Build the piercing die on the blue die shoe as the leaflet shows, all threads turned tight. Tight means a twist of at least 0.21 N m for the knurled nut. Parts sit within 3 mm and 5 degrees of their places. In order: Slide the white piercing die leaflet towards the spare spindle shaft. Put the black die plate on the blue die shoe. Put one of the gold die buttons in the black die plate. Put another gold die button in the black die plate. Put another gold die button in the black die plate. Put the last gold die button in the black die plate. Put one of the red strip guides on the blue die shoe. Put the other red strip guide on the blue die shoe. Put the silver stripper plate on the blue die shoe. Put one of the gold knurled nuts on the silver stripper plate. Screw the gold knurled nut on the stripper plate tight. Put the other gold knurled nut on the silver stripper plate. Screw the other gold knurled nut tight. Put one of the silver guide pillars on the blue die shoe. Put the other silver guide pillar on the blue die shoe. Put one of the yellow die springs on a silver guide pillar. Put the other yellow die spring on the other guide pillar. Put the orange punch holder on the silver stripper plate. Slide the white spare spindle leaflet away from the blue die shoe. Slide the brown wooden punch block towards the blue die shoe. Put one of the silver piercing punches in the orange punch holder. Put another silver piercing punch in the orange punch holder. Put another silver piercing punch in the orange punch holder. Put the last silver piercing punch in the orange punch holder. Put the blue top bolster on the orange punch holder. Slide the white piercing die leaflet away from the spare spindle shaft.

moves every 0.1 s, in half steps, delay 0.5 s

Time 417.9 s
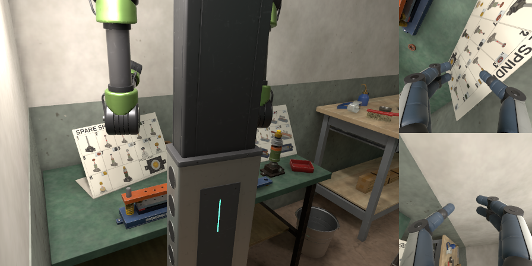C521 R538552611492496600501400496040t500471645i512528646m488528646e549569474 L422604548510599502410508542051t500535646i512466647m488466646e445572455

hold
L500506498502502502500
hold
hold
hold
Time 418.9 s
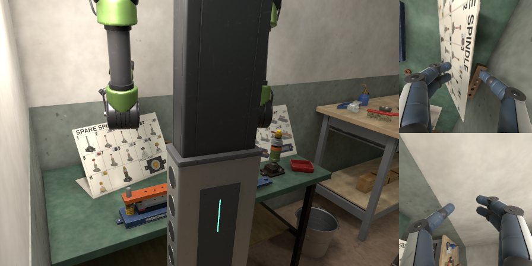C521 R538552611492496600501400496040t500471645i512528646m488528646e549569474 L411603560500600500432500573051t500535646i512466647m488466646e442571466

L500532498
L500518498
hold
hold
hold
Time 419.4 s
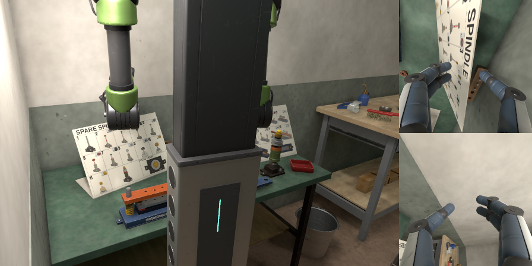C521 R538552611492496600501400496040t500471645i512528646m488528646e549569474 L411611560500600500431500572051t500535646i512466647m488466646e443572465

Lt500495500i500505500m500505501
hold
Lt500495500i500505500m500505500
Lt500494500i500505500m500506500
Lt500494500i500506500m500506500
Lt500494500i500506500m500505500
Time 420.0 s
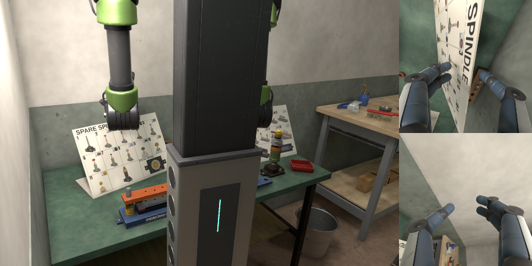C521 R538552611492496600501400496040t500471645i512528646m488528646e549569474 L411615560500600500431500572051t500535646i512466647m488467646e443572464

Lt500494500i500506500m500506500
Lt500494500i500506500m500506500
Lt500494500i500506500m500506500
Lt500494500i500506500m500506500
Lt500494500i500506500m500506500
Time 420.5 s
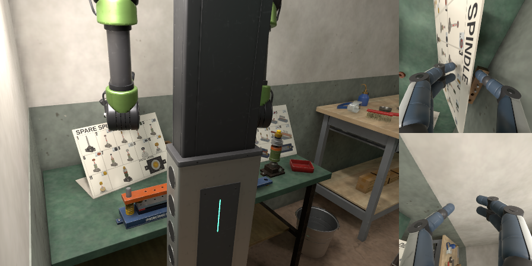C521 R538552611492496600501400496040t500471645i512528646m488528646e549569474 L411615560500600500431500572033t500526646i512475647m488475647e443572464

Lt500494500i500506500m500506500
Lt500494500i500506500m500506500
Lt500494500i500506500m500506500
Lt500494500i500501500m500501500
Lt500497499i500503499m500503499
